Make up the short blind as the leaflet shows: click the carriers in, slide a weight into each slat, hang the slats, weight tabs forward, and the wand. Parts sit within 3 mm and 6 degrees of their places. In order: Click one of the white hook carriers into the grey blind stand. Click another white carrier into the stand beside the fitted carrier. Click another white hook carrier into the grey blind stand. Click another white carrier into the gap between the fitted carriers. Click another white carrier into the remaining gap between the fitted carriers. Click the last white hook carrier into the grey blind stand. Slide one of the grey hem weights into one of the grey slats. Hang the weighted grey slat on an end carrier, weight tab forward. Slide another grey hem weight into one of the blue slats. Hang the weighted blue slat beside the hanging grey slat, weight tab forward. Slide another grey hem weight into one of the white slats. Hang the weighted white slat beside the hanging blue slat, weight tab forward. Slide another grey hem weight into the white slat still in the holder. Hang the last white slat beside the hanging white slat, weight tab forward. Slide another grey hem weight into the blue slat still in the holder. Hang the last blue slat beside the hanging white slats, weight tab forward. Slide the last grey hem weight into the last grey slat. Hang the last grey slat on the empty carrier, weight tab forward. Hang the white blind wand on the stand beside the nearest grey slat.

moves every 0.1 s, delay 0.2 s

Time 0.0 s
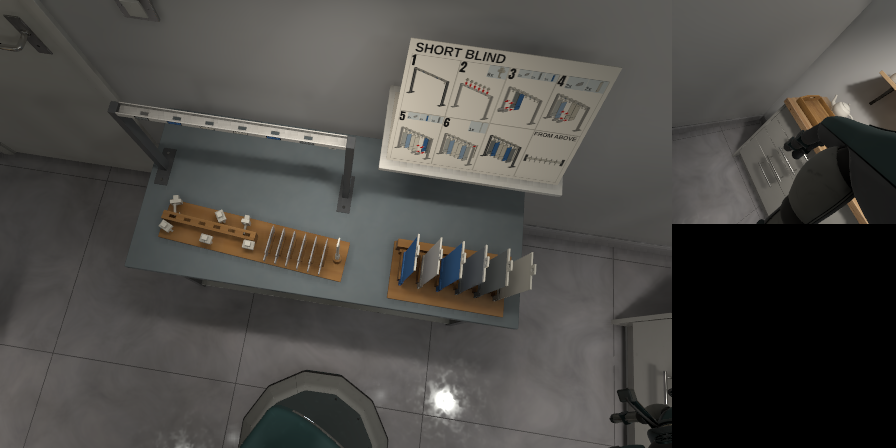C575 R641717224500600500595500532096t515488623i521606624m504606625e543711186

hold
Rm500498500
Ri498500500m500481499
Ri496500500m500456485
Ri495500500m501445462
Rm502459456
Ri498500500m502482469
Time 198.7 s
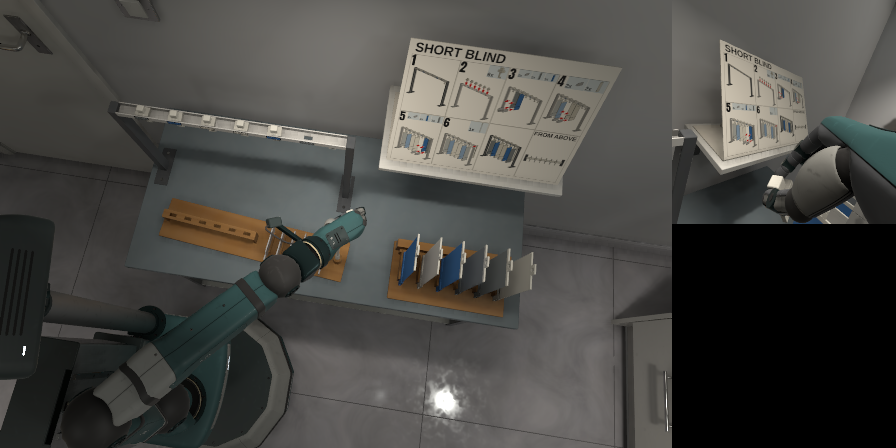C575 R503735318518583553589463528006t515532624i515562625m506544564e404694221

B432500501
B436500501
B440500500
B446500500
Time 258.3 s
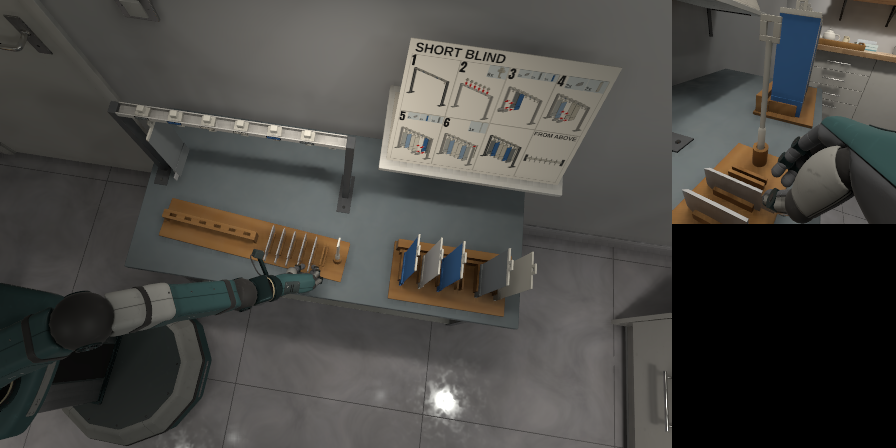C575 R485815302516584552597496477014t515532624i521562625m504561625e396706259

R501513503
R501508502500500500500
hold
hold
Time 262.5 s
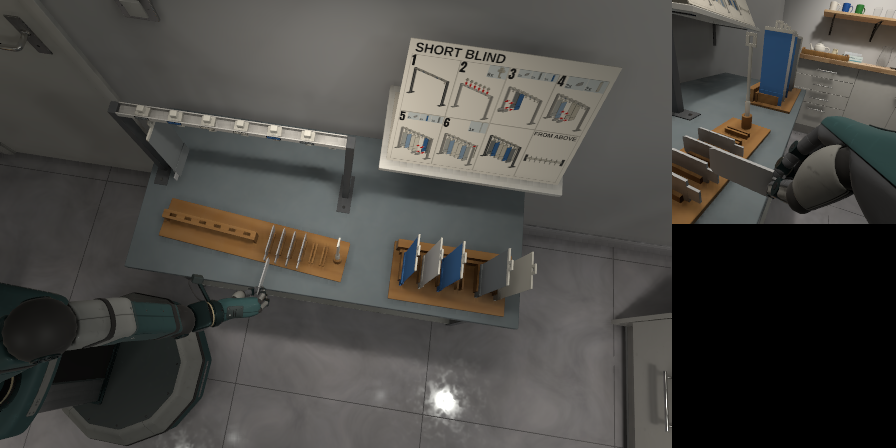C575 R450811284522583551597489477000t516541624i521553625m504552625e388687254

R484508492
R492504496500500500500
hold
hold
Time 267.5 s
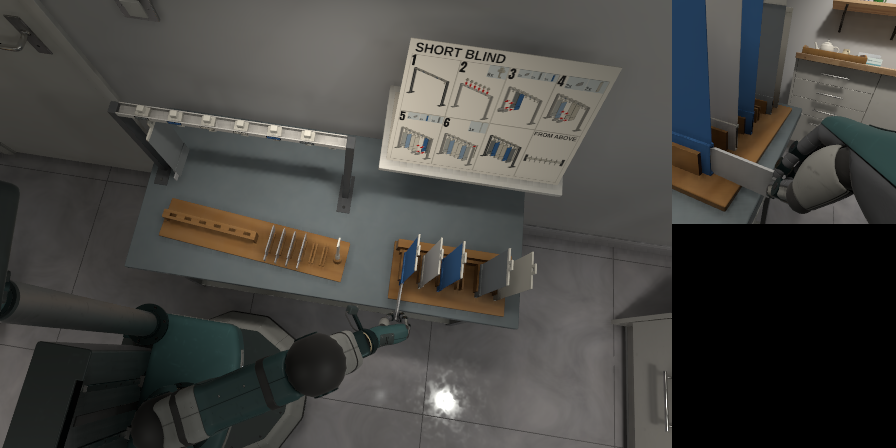C575 R546820271521583552597487482000t516541624i521553625m503552625e495695242

hold
hold
R500499500
R501499502
R502500507500499500500
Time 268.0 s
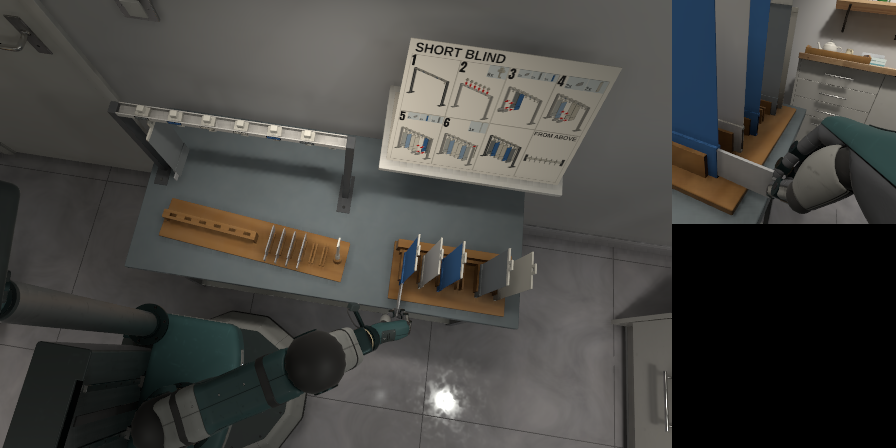C575 R546821273520583552598487483000t516541624i521553625m503552625e495695242

R504500513500498500500
R504500516500498500500
R504500517501498500500
R503500516501498500500
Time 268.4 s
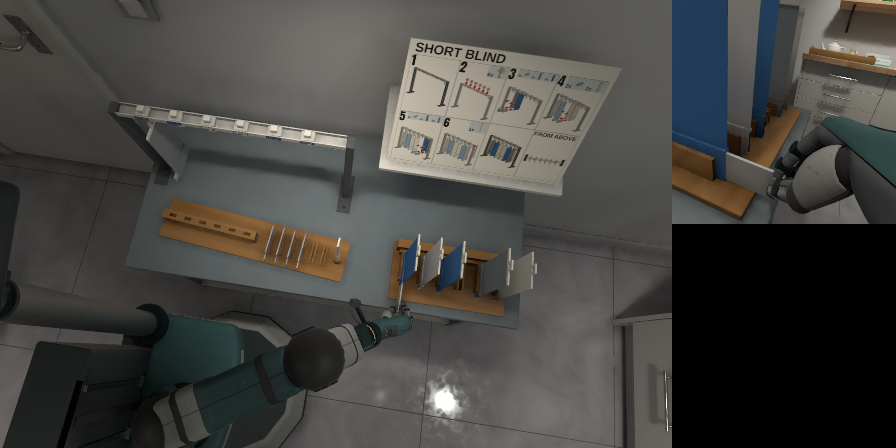C575 R548821277519583553598487485000t516541624i521553625m503552625e495696244

R503500516501498500500
R503500516500498500500
R502500514500498500500
R501500508
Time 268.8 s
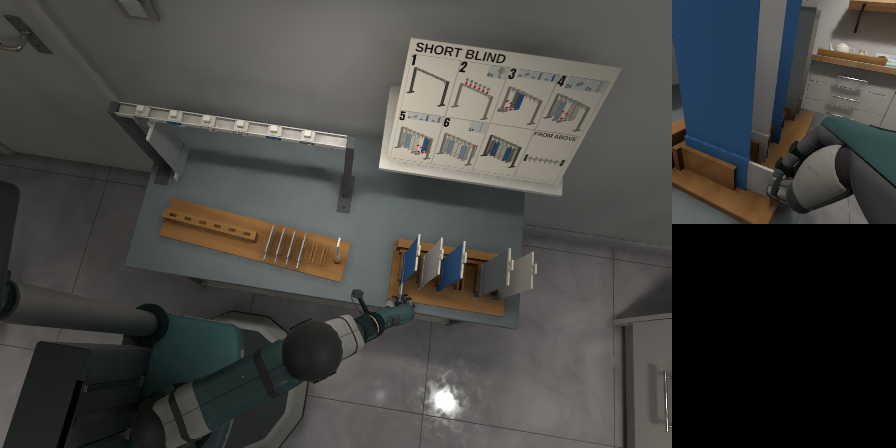C575 R549821285517582554599488488000t516541624i521553625m503552625e494697247

hold
hold
R500500501500500500500
Rt503532483i498478488m502486492
Rt500511496i499492497m501495498
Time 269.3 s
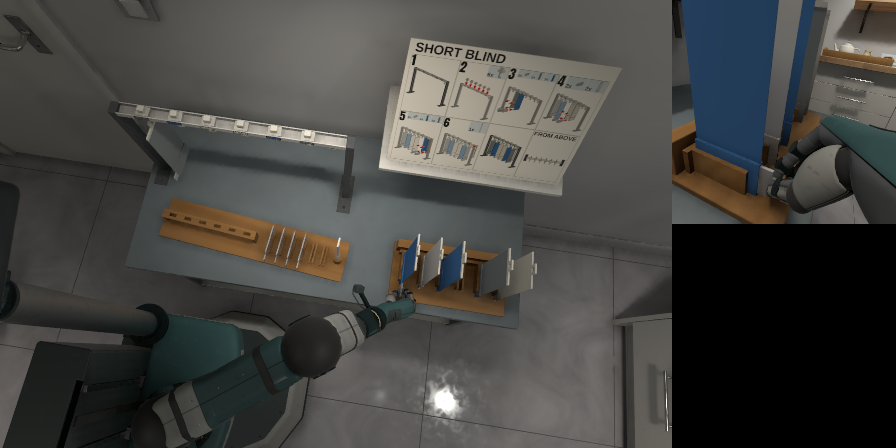C575 R549821287516582554599488489000t516541624i521553625m503552625e493697248

Rt500499500i500501500m500501500
Rt500497500i500503500m500503500
Rt500496500i500505500m500505500
Rt500493500i500508500m500510499
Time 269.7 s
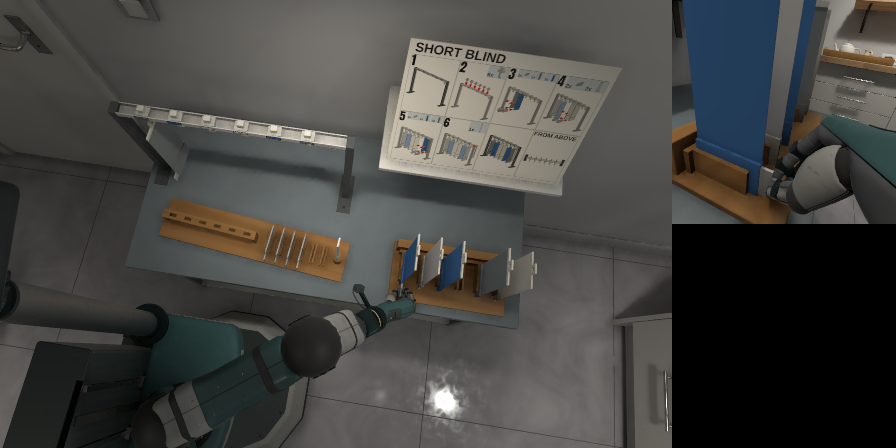C575 R549821287516582554599488489000t515539624i521554625m503553626e493697248

Ri500506500m501508499
Rt500497500i500503500m501504500
R499500498t500501500
R499500490500502500500t500509498i500496499m501497499
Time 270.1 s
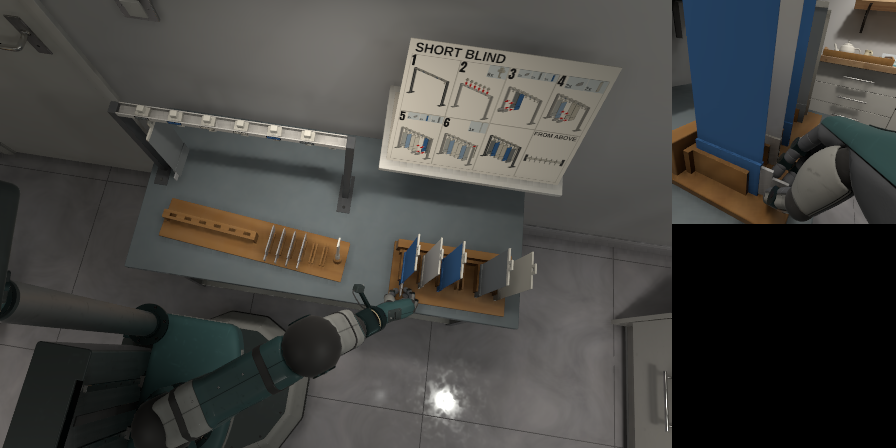C575 R549821287516582554599488489013t515533624i521561625m503561625e493697248

R500500483500503500500t500505500i500497500m500496500
R501500487i500497501m500496501
R503501496500501500500t500501501i500498501m500496501
R504501505500500500500t500502500i500496500m500495500
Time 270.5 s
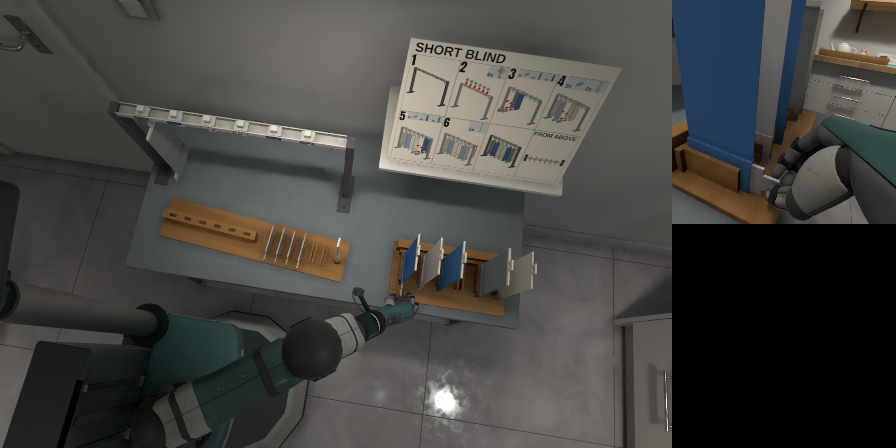C575 R549821282518582554598488487006t515538624i521559625m504559625e494697246

R503501509500499500500t500499500i500495500m500494499
R502500510500498500500i500495500m500495500
R502500507i500495500
R500500497500501500500t501508498i500496498m500499499
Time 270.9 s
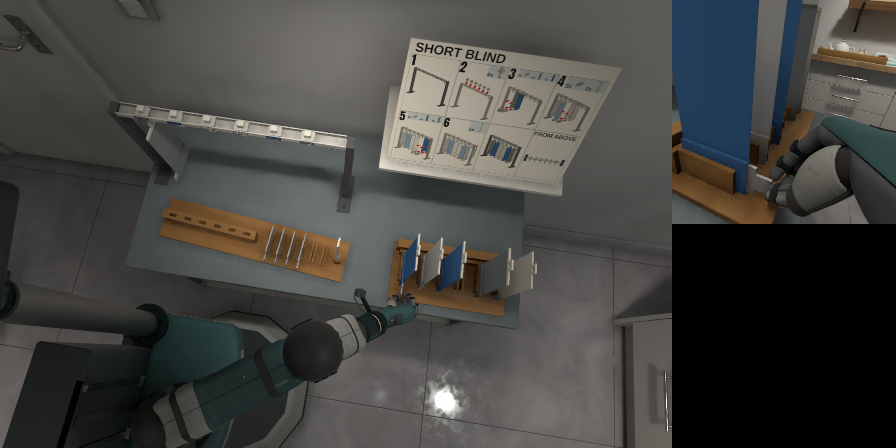C575 R550821285517582554598488488002t515537624i521555626m504553625e494698248

R498499488500502500500t501507498i500498498
R498499489t501508498i500498498m500499499
Rt500503500i500499500
Rt500501500i500499500m500500501
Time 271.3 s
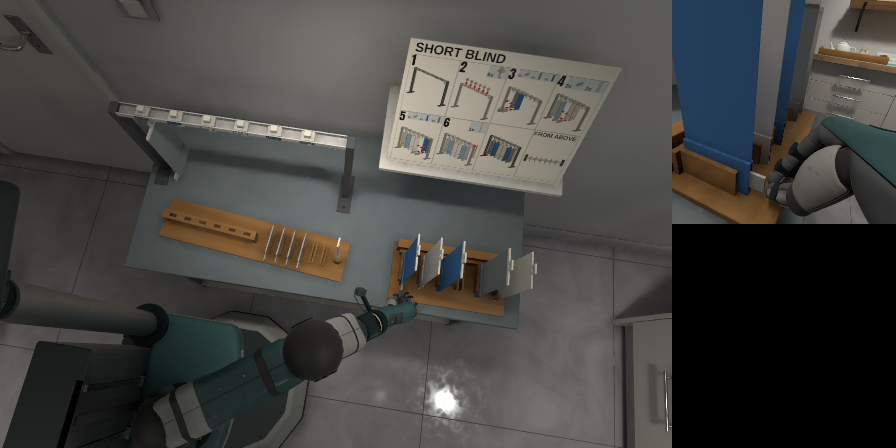C575 R551821283518582554598488487000t515541623i521552624m504551624e494697246

hold
R500498500
R500489500503501499500t500501500i500499500m500501500
R499476501506503498500t500497501i500503501m500505500
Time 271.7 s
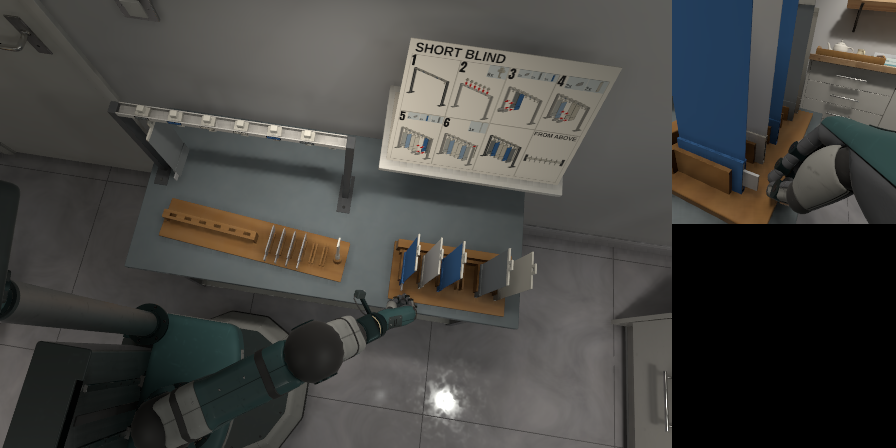C575 R550821282518582554598488487000t515541624i521552625m504551625e494697246

R498461502509504497500t500495501i500505500m500507500
R497449503512505495500t500494500i500507500m500508500
R496442503516506495500t500494500i500506500m500506500
R495441504518506495500t500495500i500505500m500505500
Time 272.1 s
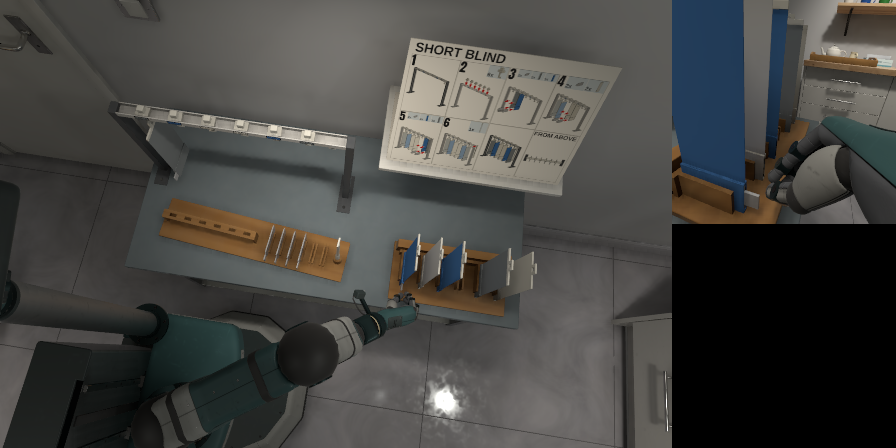C575 R550811283522577559597486482001t515539624i521555625m504555625e491691245

R494442506519505495500t500496500i500503500
R494447506519504496500i500502500
R494454505517503497500
R495463505515502497500
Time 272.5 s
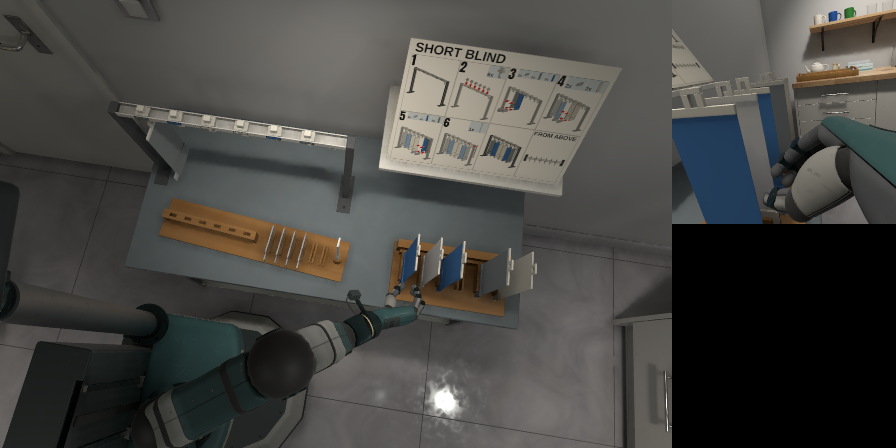C575 R549785285533559574594486470014t515532624i521561625m504562625e482677242

R496474504511501498500
R497483503508501499500
R499491502
hold
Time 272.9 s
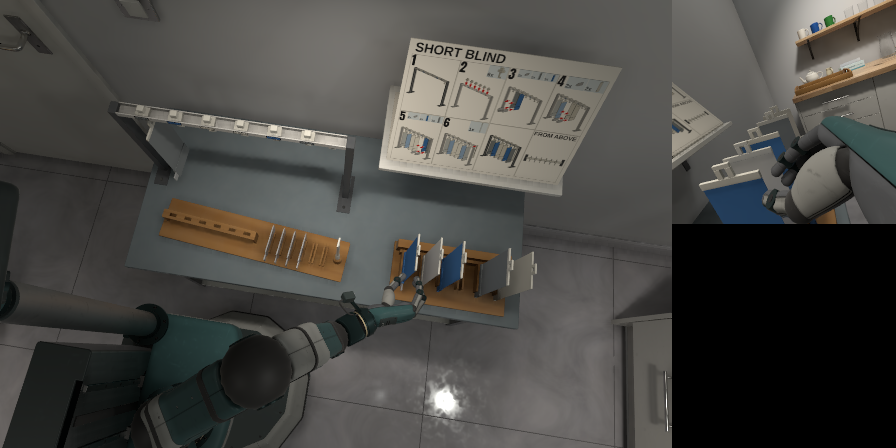C575 R547768287538540583593489464016t515531624i521562625m504562625e475670239

R500500500
hold
hold
hold
R504504508500499500500
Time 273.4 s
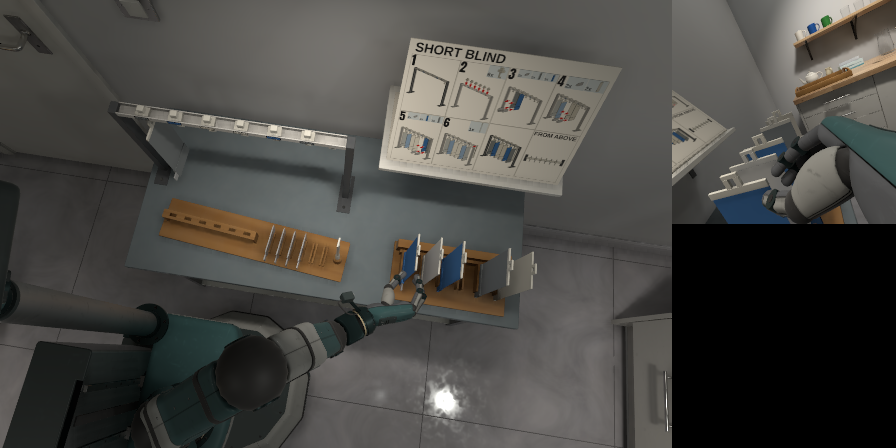C575 R546766288538537585592491463016t515531624i521562625m504562625e474669239

R507507516501498500500
R508508519501498500500
R508507518500498500500
R506506515500498500500
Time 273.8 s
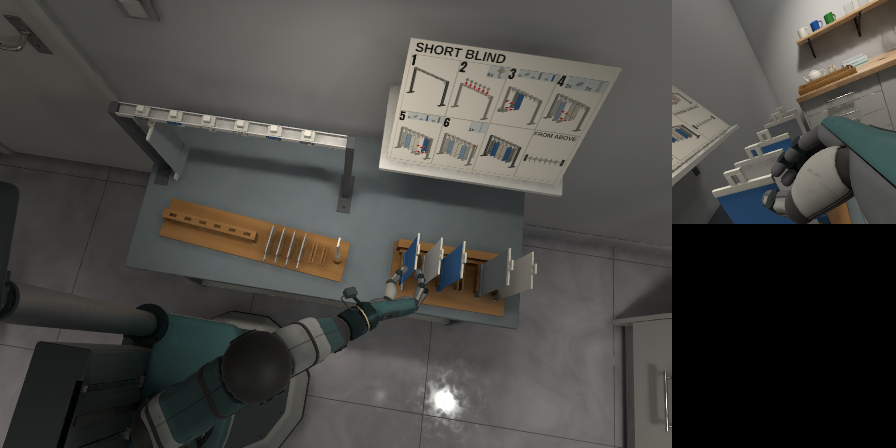C575 R549768293536536586593491465016t515531624i521562625m504562625e476672242

R505506513
R505505511500499500500
R504504510500499500500
R502502506
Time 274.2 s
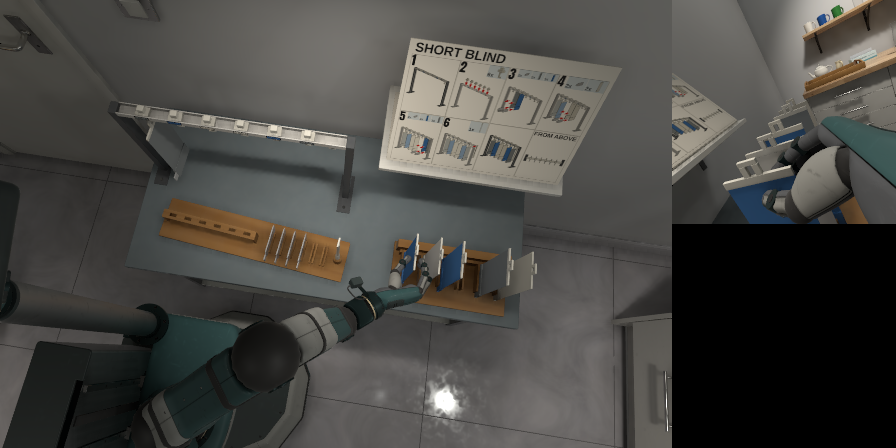C575 R551771299534536587594491467016t515531624i521562625m504562625e478675244

hold
hold
Rt500505500i500495500m500495500
hold
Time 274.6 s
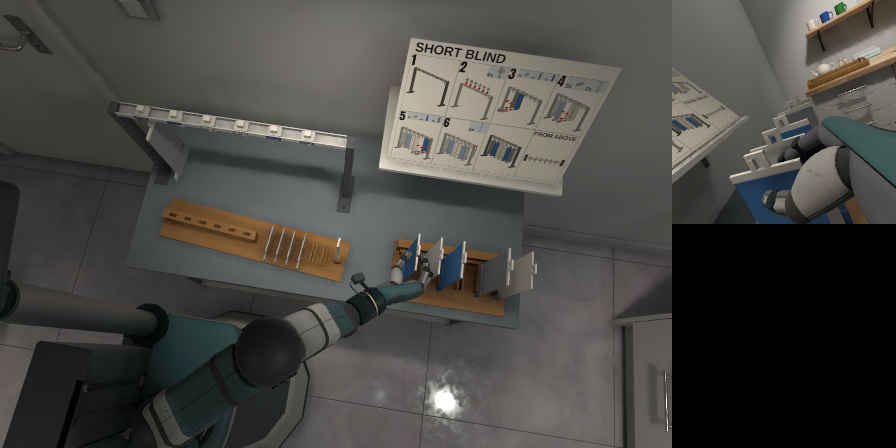C575 R551772301533536587594491468016t515531624i521562625m504562625e479676246

Ri500495500m500495500
Rt500504500i500495500m500495500
Rt500504500i500495500m500495500
Ri500495500m500495500
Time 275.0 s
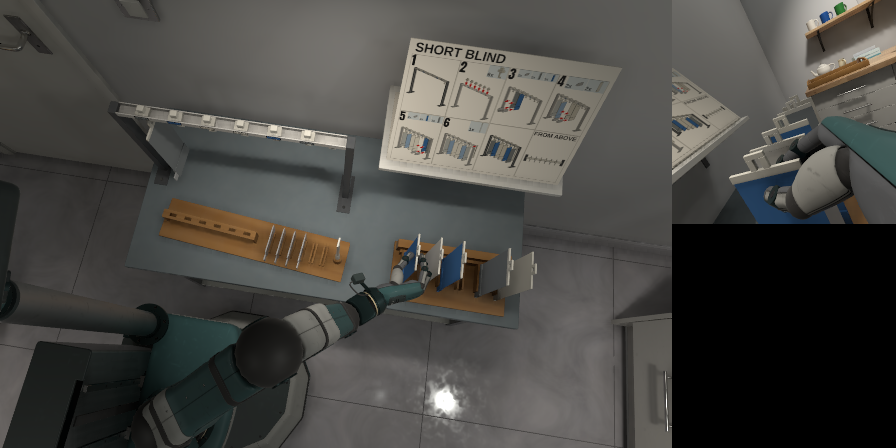C575 R551771301533536587594491468005t515536624i521556626m504556625e479676246

Rt500504500i500496500m500496500
Rt500500499i500499500m500499500
Rt502517494i499489495m500495497
Rt504532483i498479488m501490493
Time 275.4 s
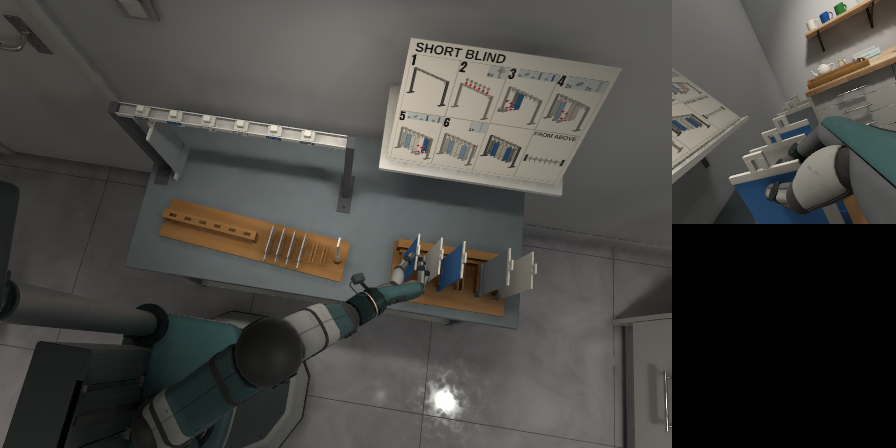C575 R551771301533536587594491468000t515539625i521553626m504552626e479676246

Rt506542474i497472483m501486491
hold
R500495499t506539475m500486492
R500487498
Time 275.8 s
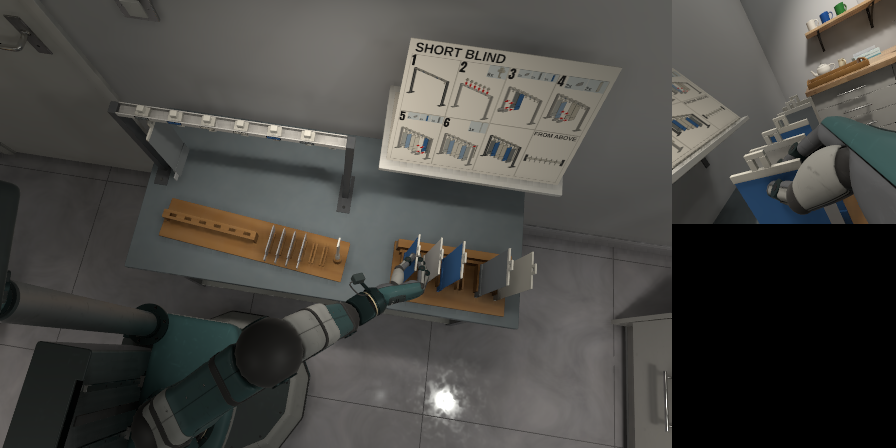C575 R551772301533536587594491468000t515542623i521551625m505551624e479676246

R498478498i497472483
R494471499
R492470501500499500500
R490475501
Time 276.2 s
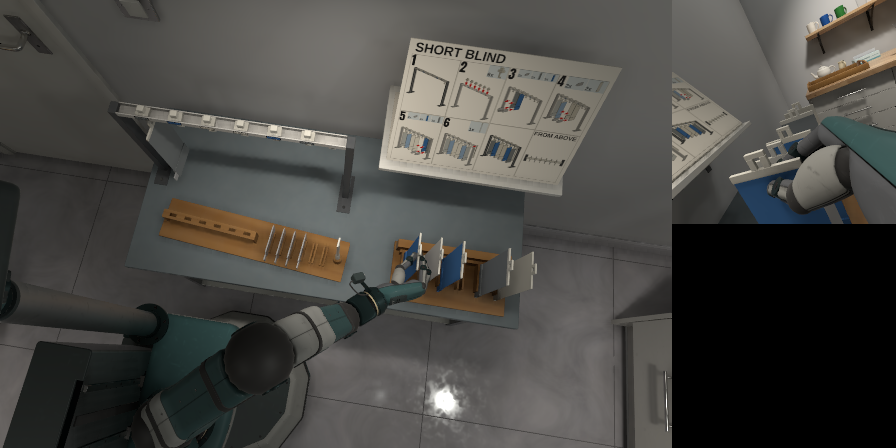C575 R551765300533536587594491468000t516542623i521551625m506552625e476672244

R493485501
R497494501
R499499501501500500500
Rm499485491
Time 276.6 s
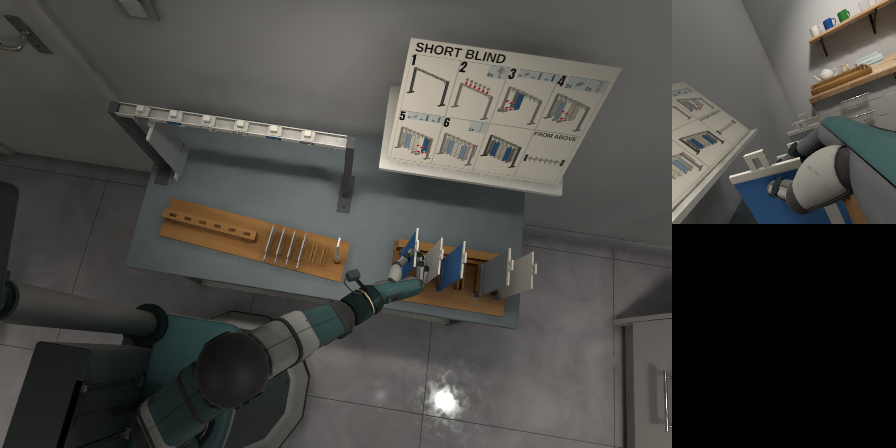C575 R548756300532536588595491469000t516542623i521551625m506552625e468665240

R500500500500500500500
R502496496499501500500
R505490488497502501500
R507484479495503501500
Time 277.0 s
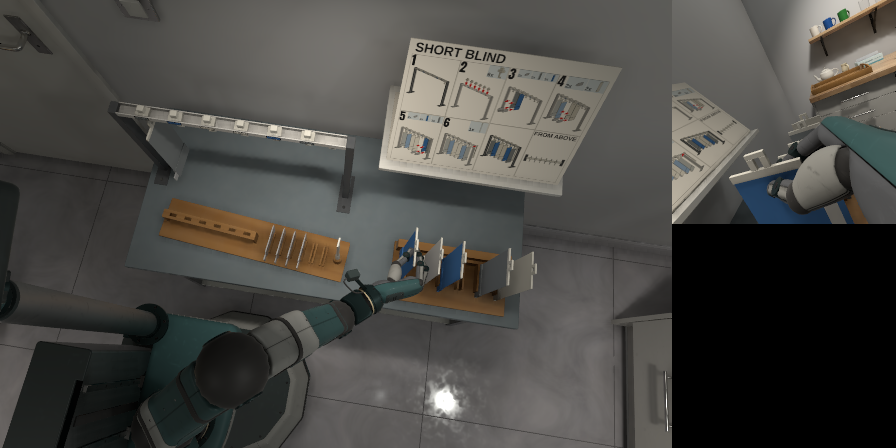C575 R548756300532536587595491469000t515542623i521551625m505552625e468665240

R509480472494504502500
R511478469494505502500
R513478468493505502500
R516480467493506502500
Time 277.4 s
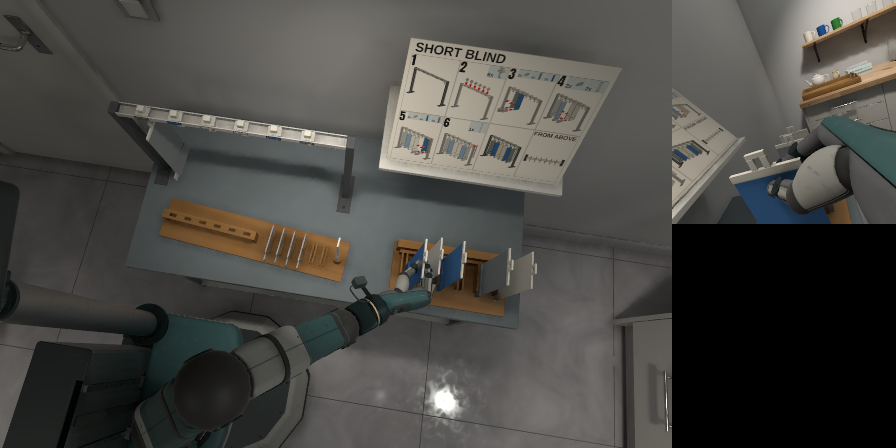C575 R552748289536544582593491464000t515542623i521551625m505552625e461658232

R521484468494506502500
R527490472496506501500
R533497477498506500500
R537505482500505500500
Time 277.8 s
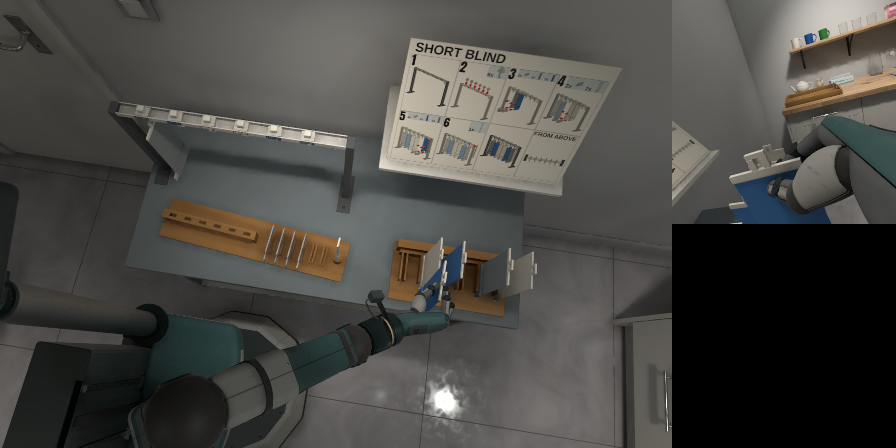C575 R559742278541551576590490458000t515542623i521551625m505552625e457655227

R539511487501505500500
R539512491501504499500
R536512492502503498500
R529510493502503498500
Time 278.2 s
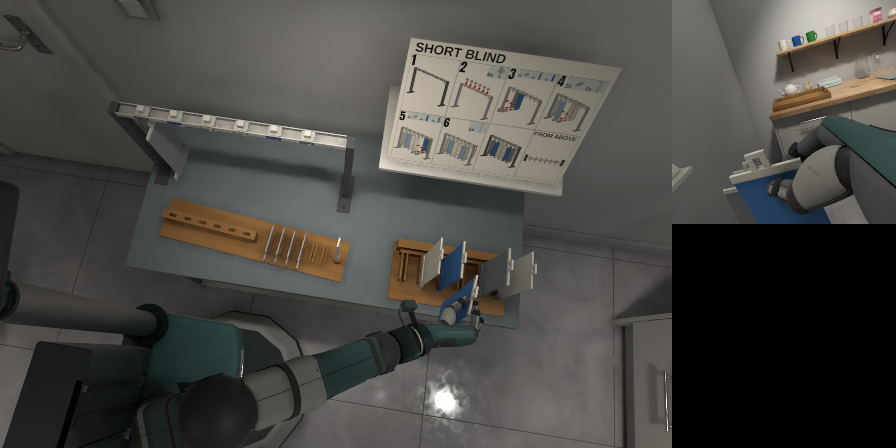C575 R575744272546551573587490452000t515542623i521551625m505552625e465659226

R521508494
R513505496501501500500
hold
hold
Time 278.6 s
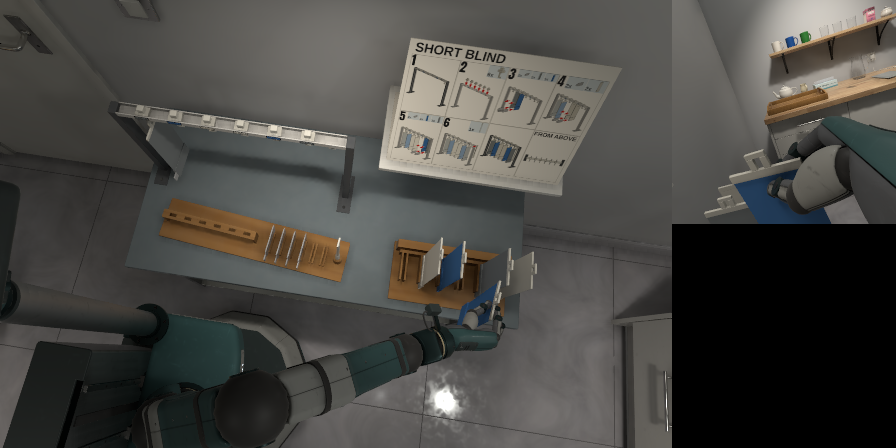C575 R587749270550549572585490448000t515542623i521551625m505552625e476667228

hold
hold
R500500499500500500500
B500500498
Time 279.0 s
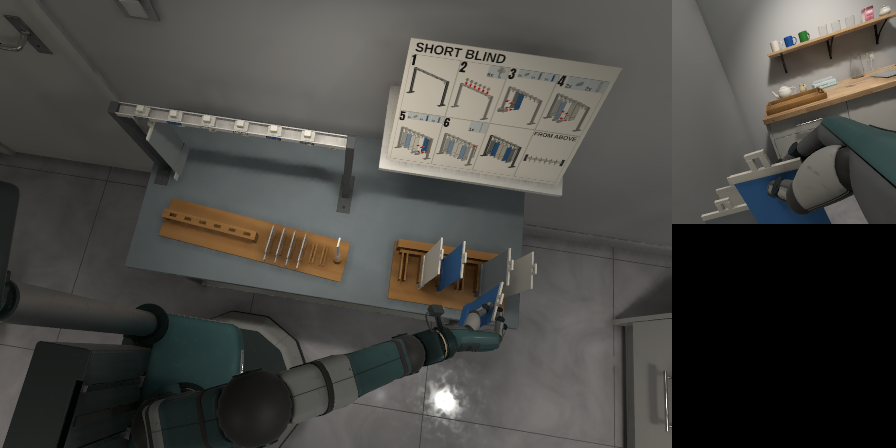C575 R587749270550549572585490448000t515542623i521551625m505552625e476667228

B500500496
hold
Rt506538476 B498500499
B493500500
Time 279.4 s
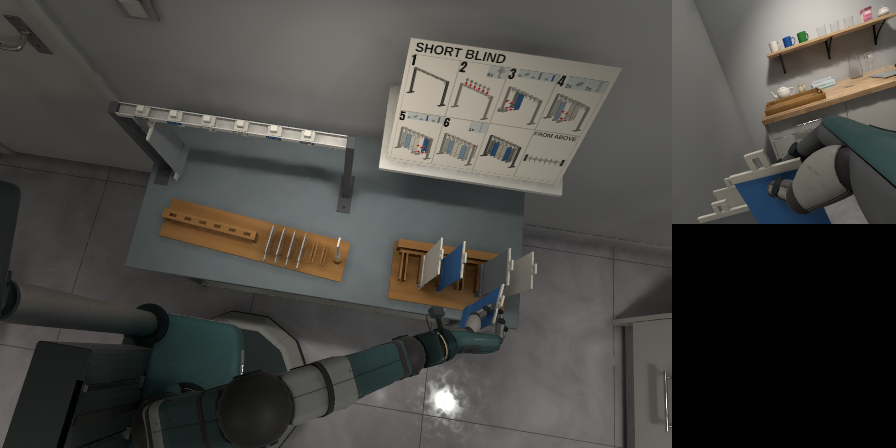C575 R588749268550549572584490447000t515542623i521551625m505552625e476667227

B487500500
B481500500
B475500500
B469500500
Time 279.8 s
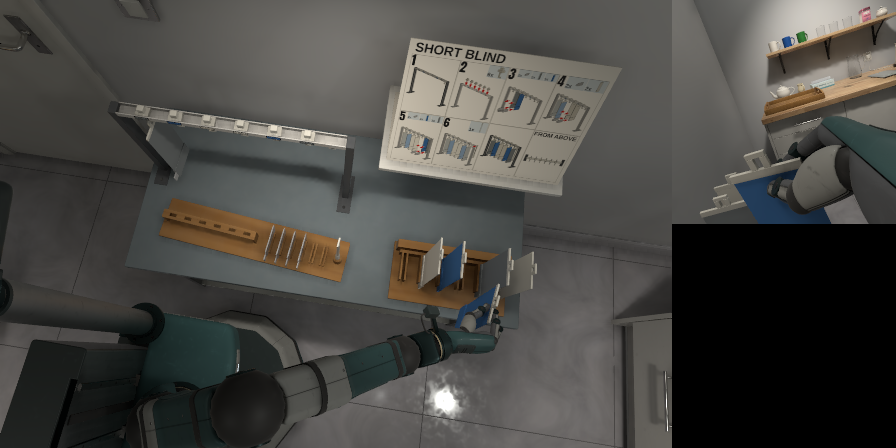C575 R583749269550549571584490447000t516542623i521551625m505552625e471667228

B464500500
R499499500 B459500501
B454500501
B449500500
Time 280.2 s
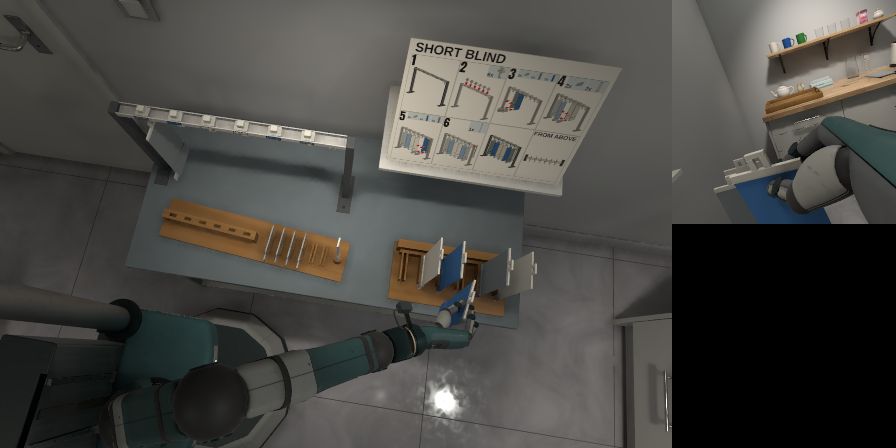C575 R570749271550549572584490447000t516542623i521551625m505552625e461667230

B445500500
B441500500
B437500501
B434500501
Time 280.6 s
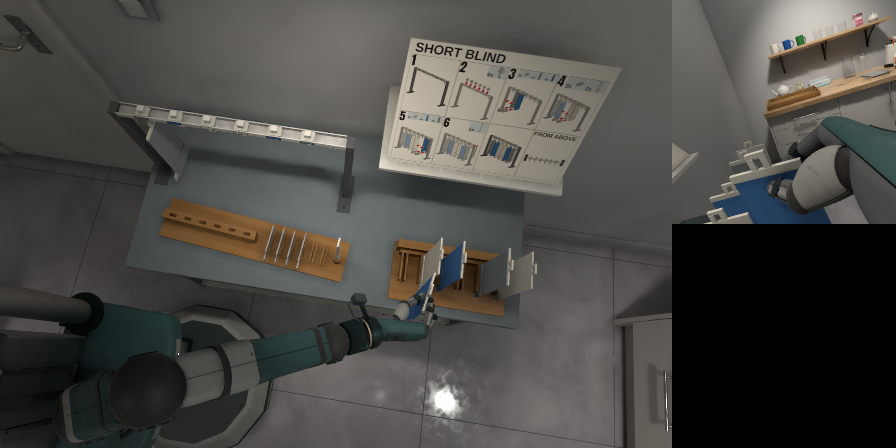C575 R548749275550549572585490448000t516542623i521551625m505552625e440667233

B431500501
B429500500
B428500500
B426500500
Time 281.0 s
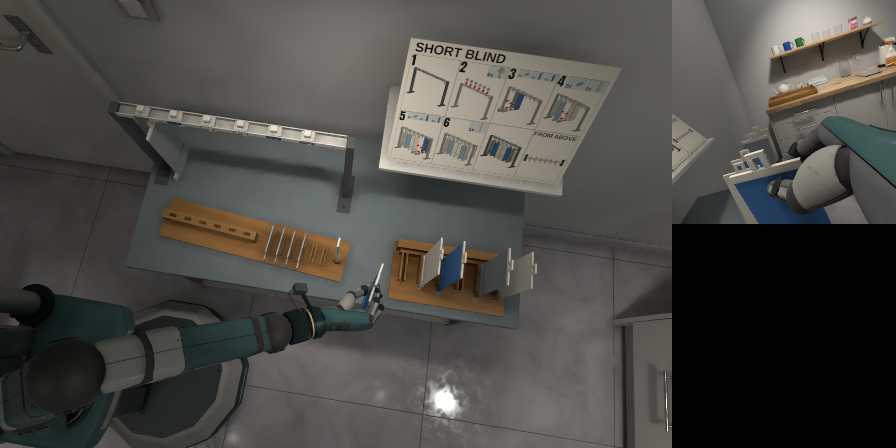C575 R520749280550549572585490448000t516542623i521551625m505552625e412667238

B426500500
B425500501
B426500501
B426500501
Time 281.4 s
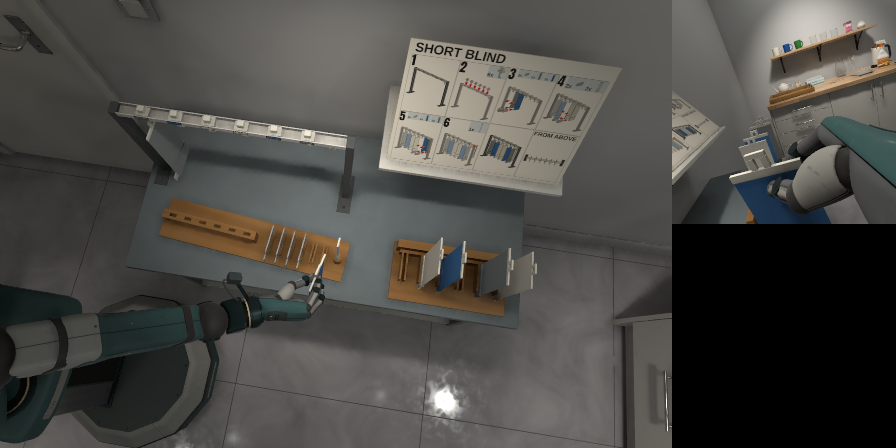C575 R484749285550549572585490448000t516542623i521551625m505552625e373667244

B427500500
B428500500
B431500500
B434500501
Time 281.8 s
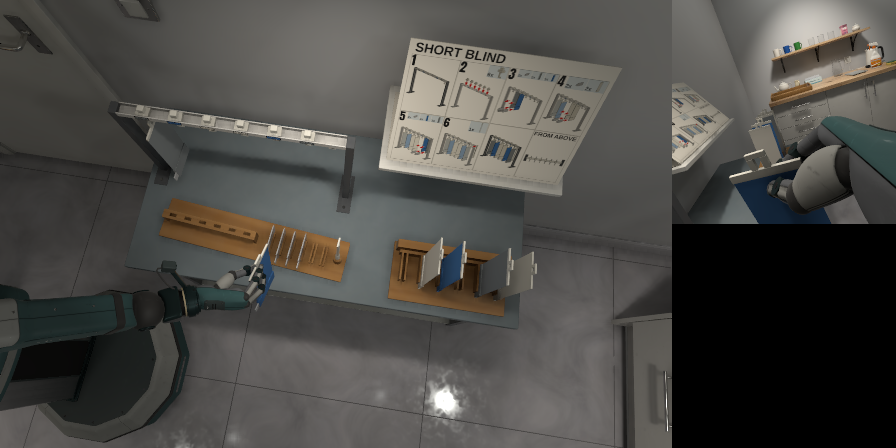C575 R457749290550549572585490448000t516542623i521551625m505552625e349667248

B437500501
B440500500
B444500500
B447500500
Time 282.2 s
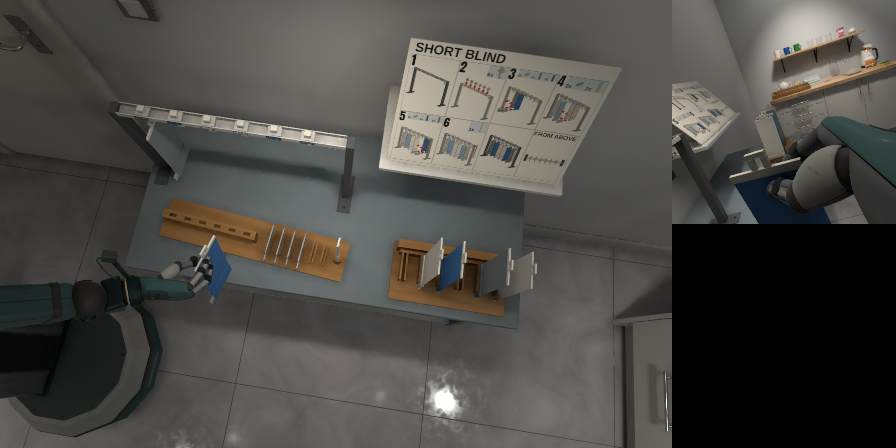C575 R426749295550549572585490448000t516542623i521551625m505552625e314667253

B452500501
B457500500
B463500500
B468500500
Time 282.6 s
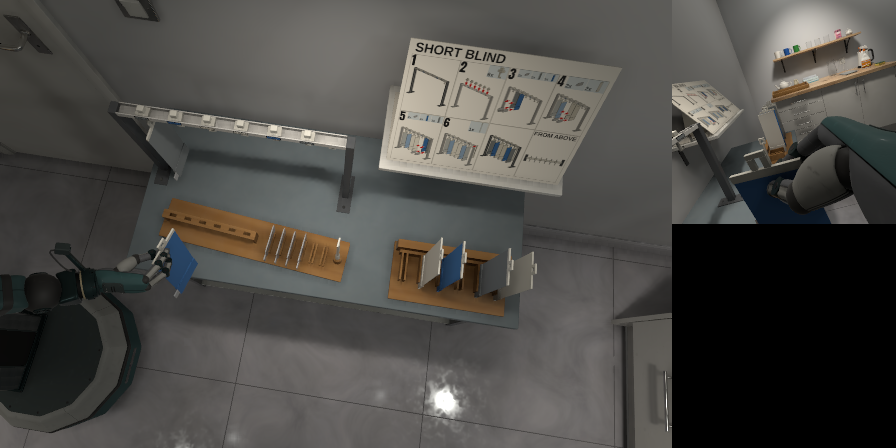C575 R405749298550549572585490448000t516542623i521551625m505552625e294667256

B473500500
B479500500
B485500500
B491500500
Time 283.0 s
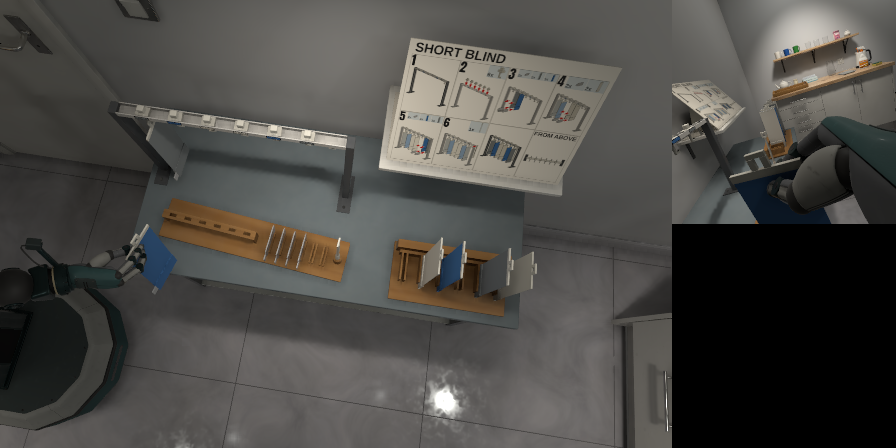C575 R394749300550549572585490448000t516542623i521551625m505552625e284667258

Rt507537477m501484490 B496500502
B500500509
B501500523
R500500501m502485491 B500500539
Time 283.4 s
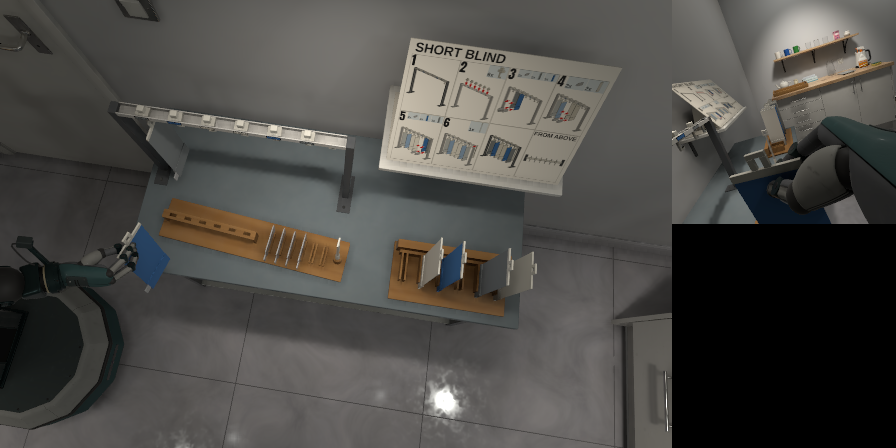C575 R390749301550549572585490448000t516542623i521551625m504551625e279667259

R499499502 B500500553
B500500562
R500500500 B500500569
R500500500 B500500572
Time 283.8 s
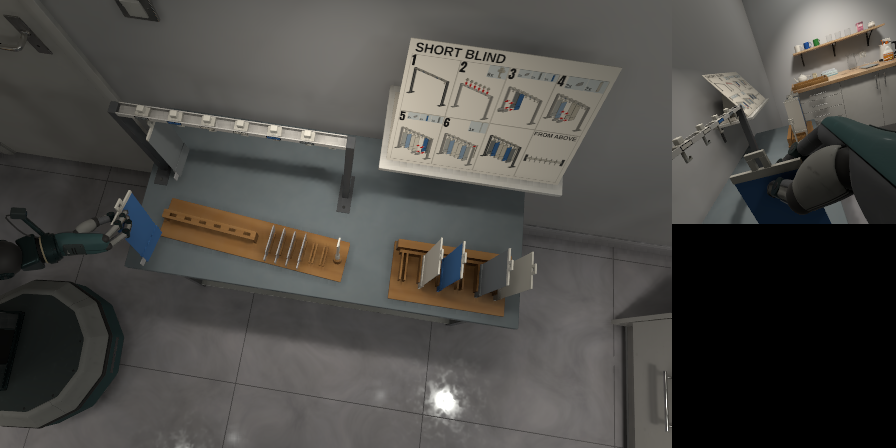C575 R382748323540549578591490460000t516542623i521551625m503551625e278667265

B500500572
B500500567
B500500561
B500500550
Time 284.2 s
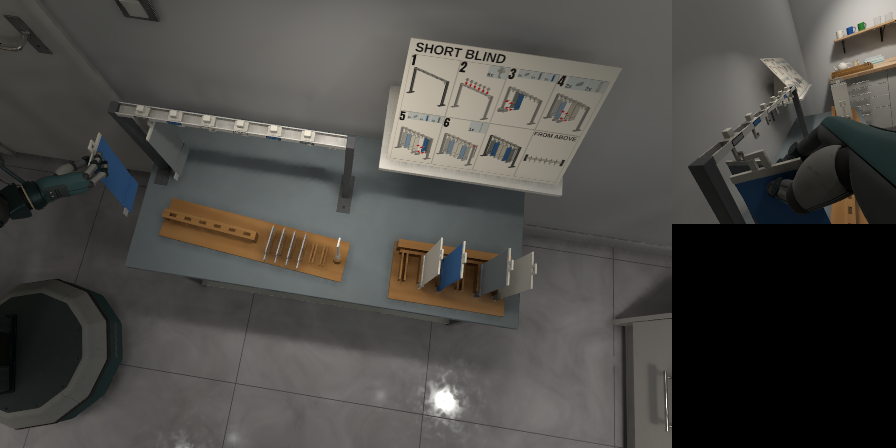C575 R362749357523549584597490480000t516542623i521551625m503551625e272667279

B500500536
R500500499 B500500521
R501500499
R501500499
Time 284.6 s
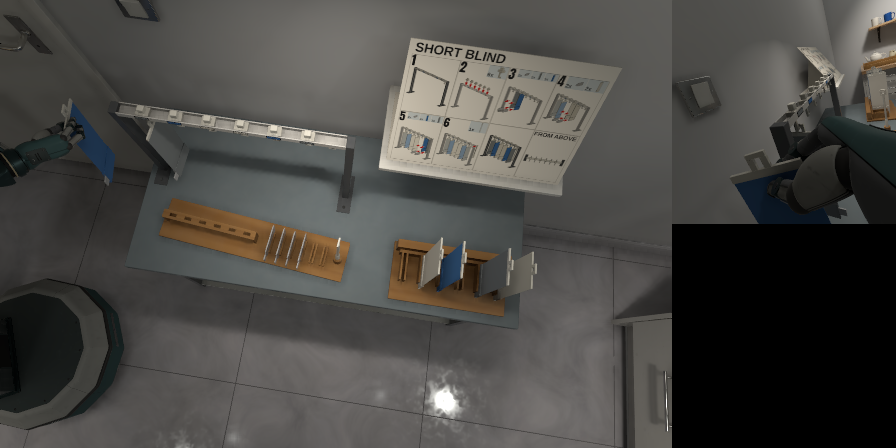C575 R345749377511549587599490494000t516542623i521551625m503551625e266667288

hold
hold
hold
R505488500499500501500
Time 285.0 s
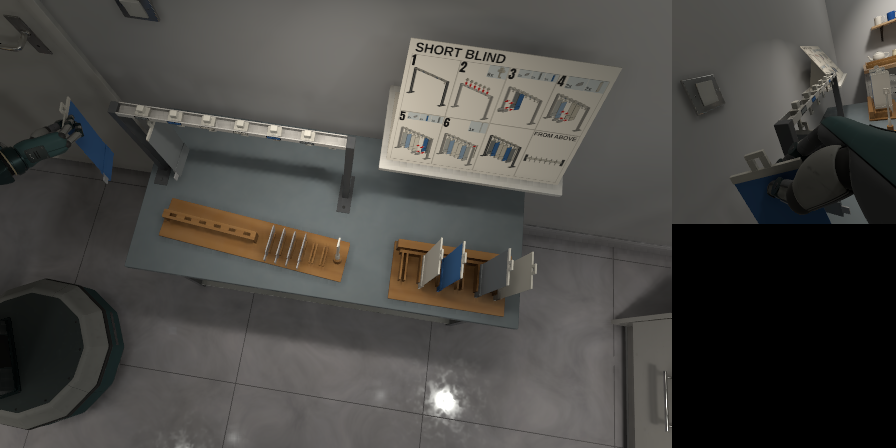C575 R345749377511549587599490493000t516542623i521551625m503551625e266667288

R510476500497501502500t506537477i497471482
R514465499496501502500
R518461498496501502500
R522459495496502501500
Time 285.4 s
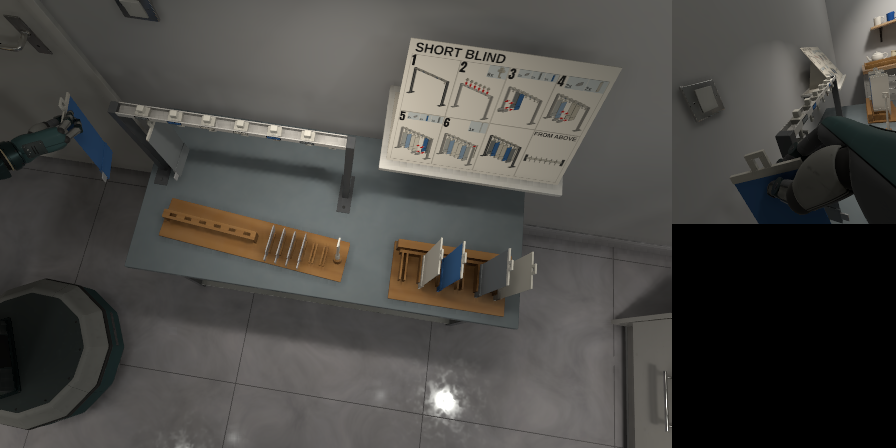C575 R348742377510551585599491493000t515542623i521551625m503551625e265665286

R524460492495502500500
R525463488495502498500
R527466485496503497500
R529470482496503496500
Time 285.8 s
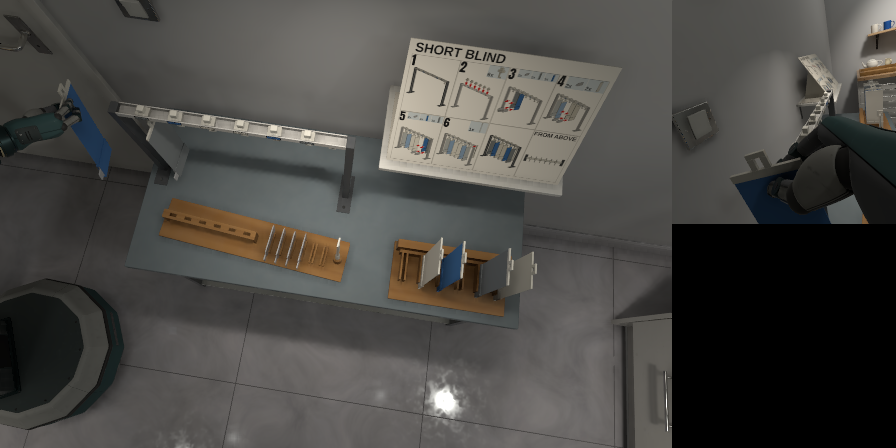C575 R359724374513557581599491491000t515542623i521551625m503551625e262661280

R530473480496503494500
R532478479496503493500
R534485478497503492500
R537496479499504492500
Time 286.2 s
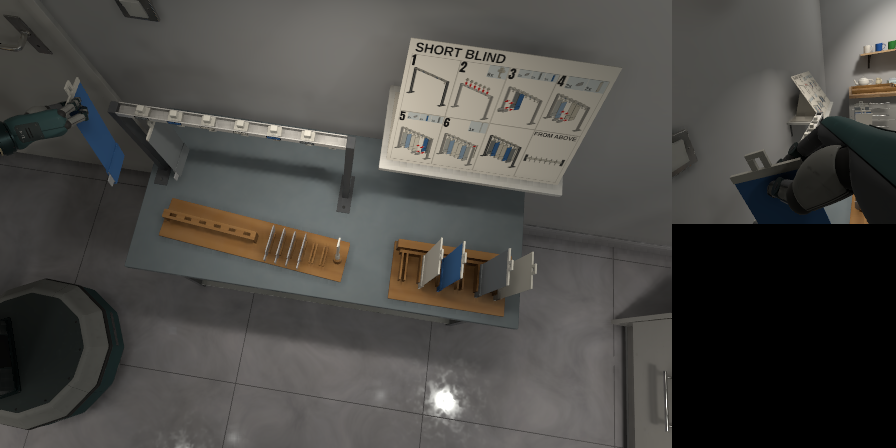C575 R370713367519560578598484488000t515542623i521551625m503551625e264661278

R538506481501505492500
R537518484503505494500
R535525487504505495500
R532530490505504495500
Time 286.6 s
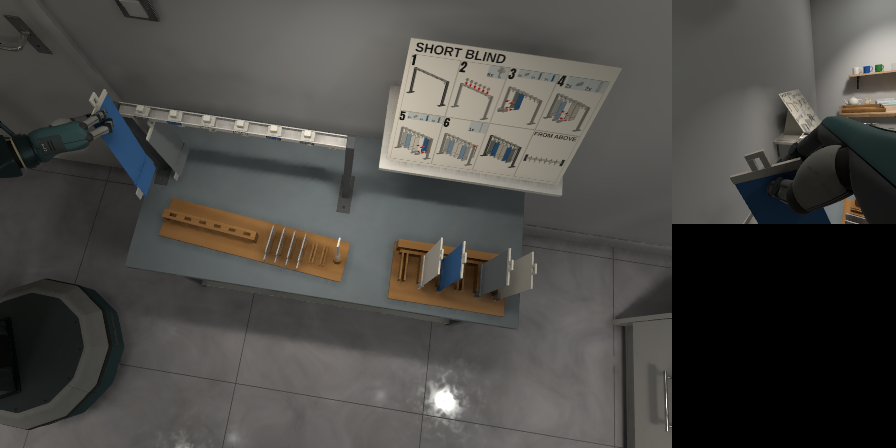C575 R388714359531557576594473482000t515542623i521551625m503551625e273667278

R531533490506504496500
R530534490506504497500
R529534491506504497500
R529534491506504497500t505537478
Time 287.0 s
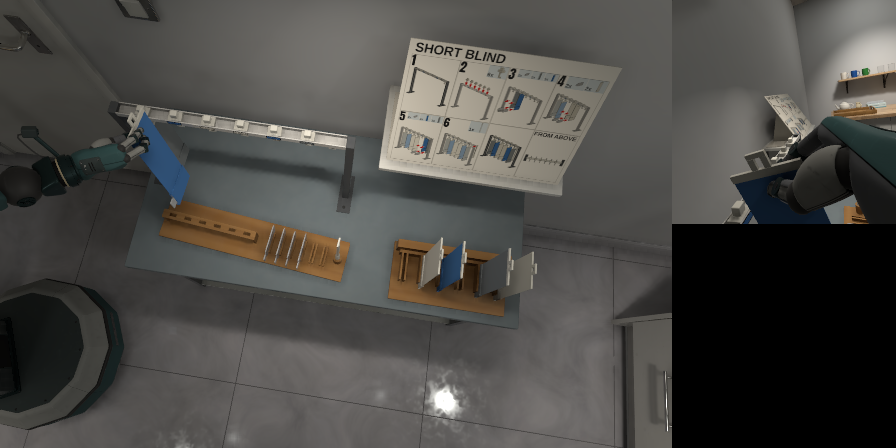C575 R400725356538550578592470475000t515542623i521551625m503551625e281674281

R528536492506504498500
R527537496506503500500
R523537501506502501500
R515536510506501504500
